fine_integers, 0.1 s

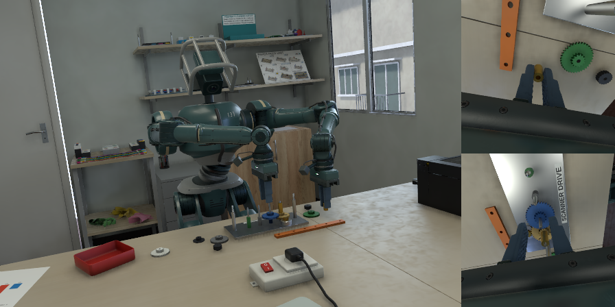R 506 31 851, -1 0 -100, -100 0 1, 33. L 552 223 806, -1 0 -100, -100 0 1, 14. Base. Camera 1726 -459 1233, -94 29 -17, 31 94 -10
50560,3067,85129,22220,-22111,-73,3277,55234,22320,80573,22214,-22170,-102,1397,0,0,0

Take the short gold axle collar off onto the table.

50342,3993,84780,22239,-22136,-87,3277,55318,22704,79499,22245,-22187,-93,910,-4,-13,0
